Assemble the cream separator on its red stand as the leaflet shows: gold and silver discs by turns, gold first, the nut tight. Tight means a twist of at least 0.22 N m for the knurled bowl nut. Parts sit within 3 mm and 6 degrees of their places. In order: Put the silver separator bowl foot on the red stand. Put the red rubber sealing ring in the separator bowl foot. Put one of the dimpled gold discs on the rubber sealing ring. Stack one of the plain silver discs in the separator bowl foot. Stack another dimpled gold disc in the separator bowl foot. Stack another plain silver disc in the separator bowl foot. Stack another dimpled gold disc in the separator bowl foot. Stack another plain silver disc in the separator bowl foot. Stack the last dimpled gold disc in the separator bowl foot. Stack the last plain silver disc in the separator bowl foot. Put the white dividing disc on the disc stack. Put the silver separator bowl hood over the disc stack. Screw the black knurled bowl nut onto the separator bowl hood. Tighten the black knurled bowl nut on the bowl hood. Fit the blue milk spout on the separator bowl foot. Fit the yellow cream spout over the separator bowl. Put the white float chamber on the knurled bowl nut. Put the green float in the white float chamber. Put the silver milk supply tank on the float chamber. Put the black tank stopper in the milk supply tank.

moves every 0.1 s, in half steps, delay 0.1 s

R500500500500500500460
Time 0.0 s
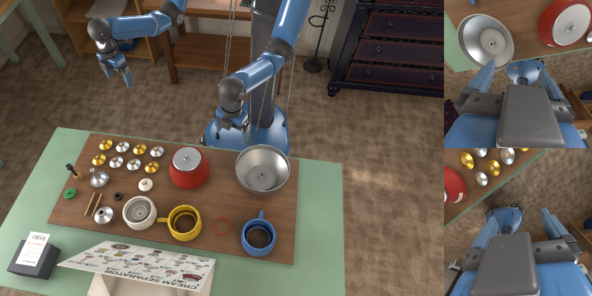C557 R388725475500600500415500553094e439692532 L496734414500600500415500553094e540696477

R496512502498500501460
R490530507493500505460
R483556512488500507460
R476576515484500509467
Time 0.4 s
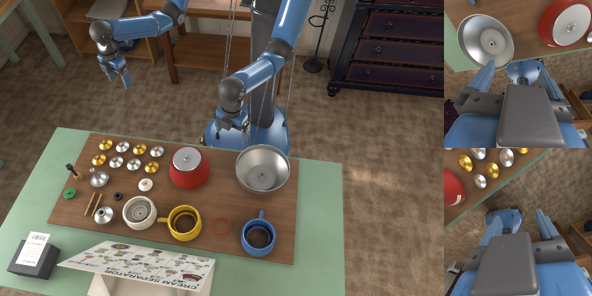C557 R385732477497600495415500553058e441695535 L496734414500600500415500553094e540696477

R471588519482500510500
R471592519481500512500
R470588517481500512500
R472580516483500512500
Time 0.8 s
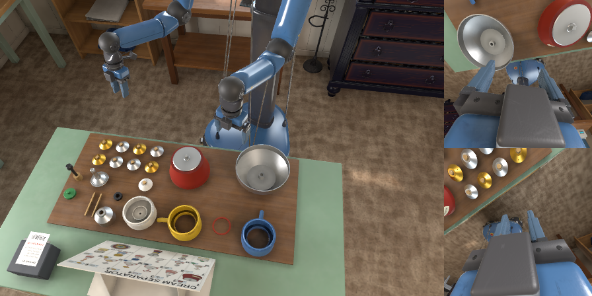C557 R380750480490598484415500553040e444698542 L495734414500600500415500553094e540696477

R481562511487500510500
R488538507492500506500
R493518505495502502500
hold
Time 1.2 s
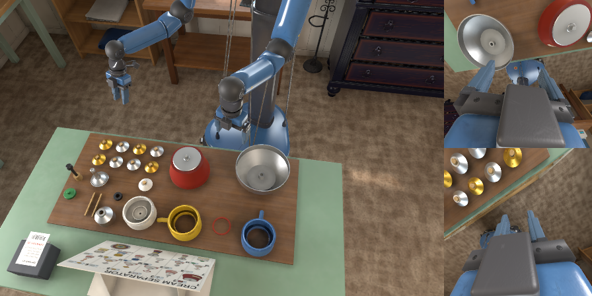C557 R376762482485596475415500553040e447700547 L495734414500600500415500553094e540696477

hold
R500500500
B501499502
B505496506
B510491511
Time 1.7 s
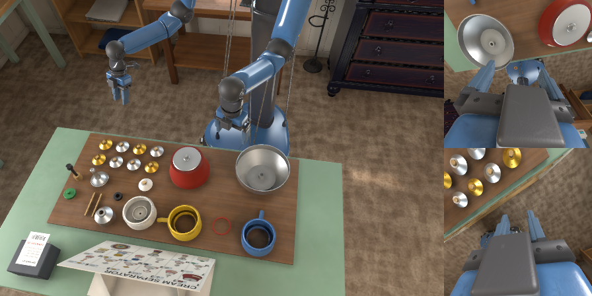C557 R376762482485596475415500553040e447700547 L496734414500600500415500553094e540696477

L497500499 B516487516
B520483521
B524480526
B528477531
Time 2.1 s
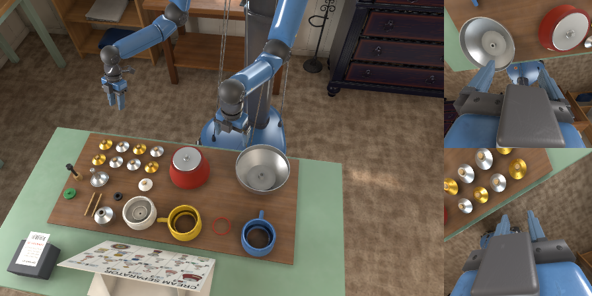C557 R372762472486595474413500549040e439700540 L495734410500600500413500548094e535696475

B531476533
B532474535
B534473537
B534473538
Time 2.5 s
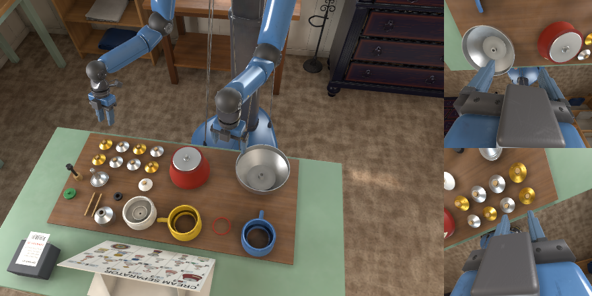C557 R364762451488596473408500540040e425700526 L493734401500600500408500539094e527696470

B534473537
B533473536
B531475534
B528477531
